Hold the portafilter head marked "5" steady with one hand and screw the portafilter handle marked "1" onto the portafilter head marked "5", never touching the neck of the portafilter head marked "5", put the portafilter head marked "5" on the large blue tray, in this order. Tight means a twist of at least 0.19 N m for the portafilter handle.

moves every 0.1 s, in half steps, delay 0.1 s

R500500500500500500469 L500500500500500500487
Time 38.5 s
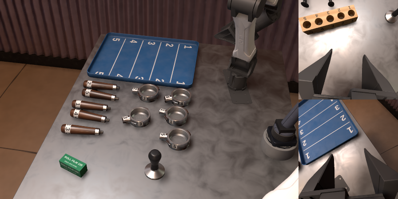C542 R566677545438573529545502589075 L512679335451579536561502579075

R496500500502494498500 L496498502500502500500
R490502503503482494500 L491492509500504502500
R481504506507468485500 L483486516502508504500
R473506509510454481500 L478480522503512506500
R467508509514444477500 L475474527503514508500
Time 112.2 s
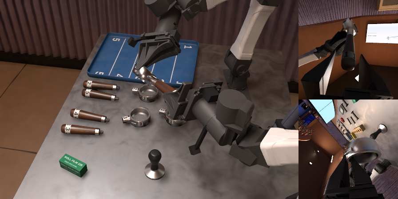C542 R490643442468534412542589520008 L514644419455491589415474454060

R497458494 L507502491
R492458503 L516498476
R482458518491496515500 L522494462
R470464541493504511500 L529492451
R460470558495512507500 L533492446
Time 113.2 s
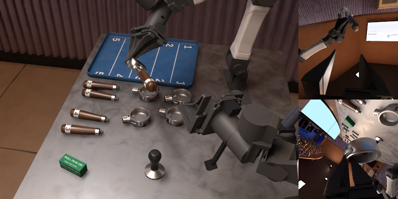C542 R480653468454544423564576505008 L522641404456491589415473455060

R474494601495538486500
R480496603492538485500 L502502500
R486498604492540485500
R492498601492540485500
R498498601492542485500
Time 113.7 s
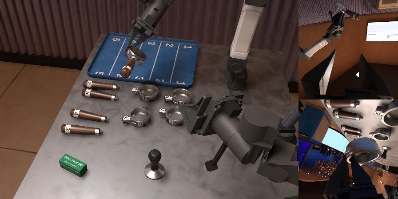C542 R478663495442557442579557477008 L523641404456491589415473455060

R504500600490542485500
R512502597490542485500
R520502595488542485500
R524500594488542485500
R531498589488542485500
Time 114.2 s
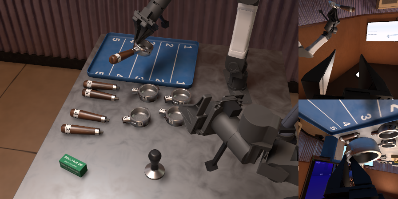C542 R485671520439569461575535444008 L523641404456491589415473455060

R537500587488544485500
R544502582488544485500
R548504578486544485500
R547506568487542487500
R542510558489538489500
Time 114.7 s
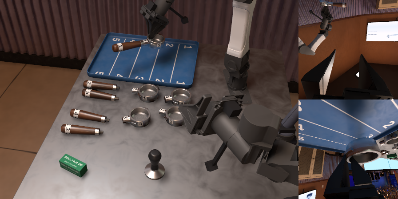C542 R499678540444580478553514416008 L523641404456491589415473455060

R530518543491528495500
R515526529494518499500
R501528514496510504500
R490522505
R486506501
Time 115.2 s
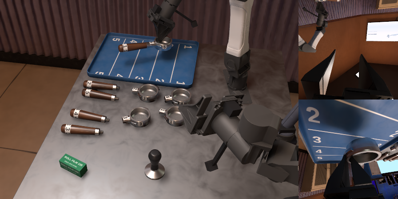C542 R507687548448584484537505407008 L523641404456491589415473455060

R486492501499500508500
hold
hold
R486490503
R486500501
R486510501
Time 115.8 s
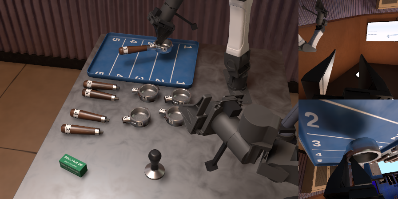C542 R507689549448584484537505407008 L523641404456491589415473455060

R486516501
R486516499
R488514501501500506500
R490510501
R492508501499500506500
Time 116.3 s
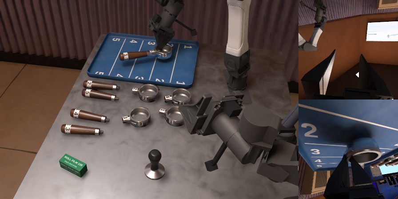C542 R508697548449584484537504407008 L523641404456491589415473455060

R492506499499500506500
R488506499498500504500
R490504501
R490508503
hold
R490508499
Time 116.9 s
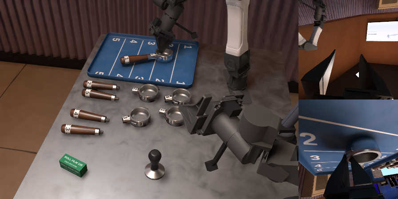C542 R509700549449585484536504407008 L523641404456491589415473455060

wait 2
R490508499498498504522
R492506501
R494504503500500502500
R496502502
R501496506
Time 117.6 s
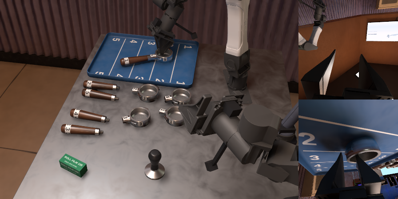C542 R508700548449585484536504407030 L523641404456491589415473455060

R500488502500500500500
R504472502
R504454504
R505438506
R505428506
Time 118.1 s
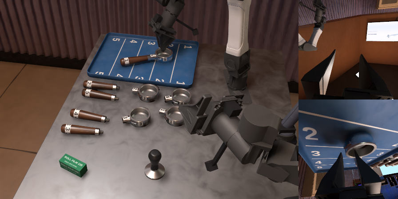C542 R510694548450585483536503407030 L523641404456491589415473455060

R506422503
R506418501
R506428499
R504444500
R502466500
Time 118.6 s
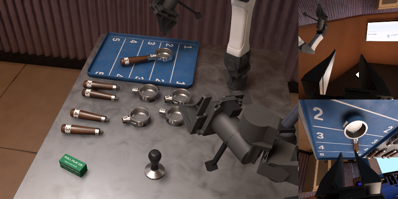C542 R511677549450585484536504407030 L523641404456491589415473455060

hold
hold
hold
hold
hold
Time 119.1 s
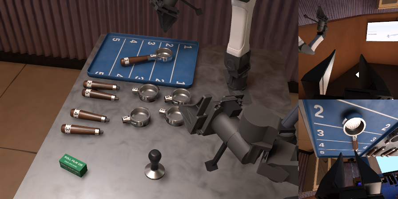C542 R511674549450585484536503407030 L523641404456491589415473455060

hold
hold
hold
hold
hold
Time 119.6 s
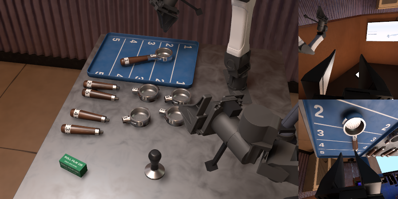C542 R511674549450585484536503407030 L523641404456491589415473455060

done
